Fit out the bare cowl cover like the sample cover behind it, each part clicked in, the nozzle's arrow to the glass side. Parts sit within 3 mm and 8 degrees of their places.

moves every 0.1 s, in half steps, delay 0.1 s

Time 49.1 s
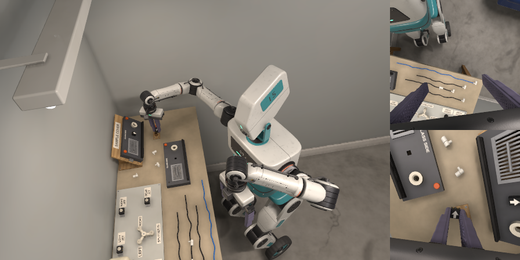C549 R413824532499600500404499529020e474776571 L515750366500600500551500414128e582716359

R530500453499538498500
R529500454500538500500
R529500454500536500500
R530500453499536498500
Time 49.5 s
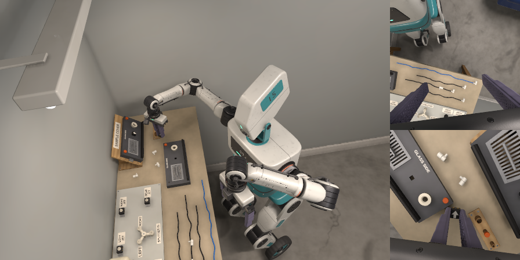C549 R420824520499600500418499558020e473776570 L515750366500600500551500414128e582716359

R530500456499536498500
R530500456500536500500e494490492
R529500454500536500500e494488492
R529500454500536500500e490486490
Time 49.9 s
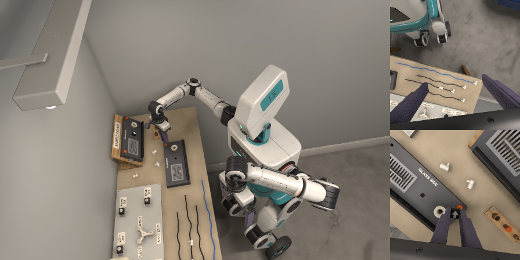C549 R426824512500600500435499576020e472775569 L515750366500600500551500414128e582716359

R529500454499536498500e487492489
R529500454497538500500
R530502456500538500500
R530504456500536500500
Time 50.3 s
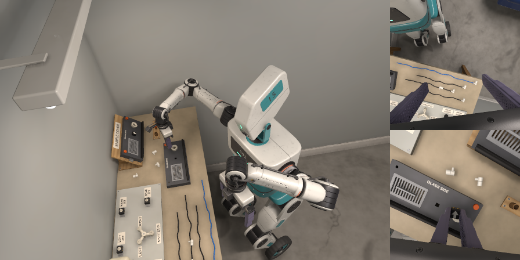C549 R433824501499600500462499592020e468772566 L515750366500600500551500414128e582717359

R527514456499536498500
R525524462499534498500
R517532473500524500500
R511534485498512501500
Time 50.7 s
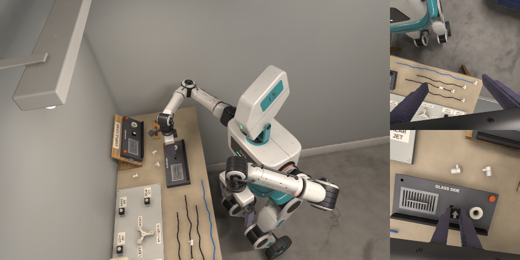C549 R438828493500600500483500599020e465771563 L515750366500600500551500414128e582717359

R504522492
R502508499
R500500500500500500500
R498500501
hold
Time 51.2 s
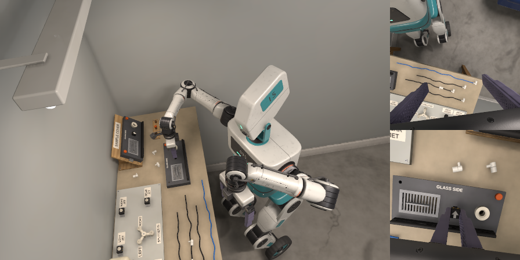C549 R439832491499600500486500599020e464772562 L515750366500600500551500414128e582717359

R500506500
R502512499
R502514499
R502514499
